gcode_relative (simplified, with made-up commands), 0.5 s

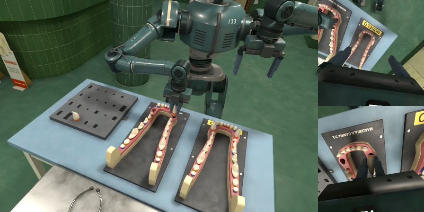R 368 -145 67, 0 0 -100, 27 96 0, 19. L 416 100 320, 0 0 -100, 0 100 0, 110. Base. Camera 1074 -199 677, -76 -2 -64, -8 99 6

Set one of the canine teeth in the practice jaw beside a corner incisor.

T1 G91 G1 X-0.1 Y0.6 Z-23.8 A0.0 B0.0 C0.0 S0.4
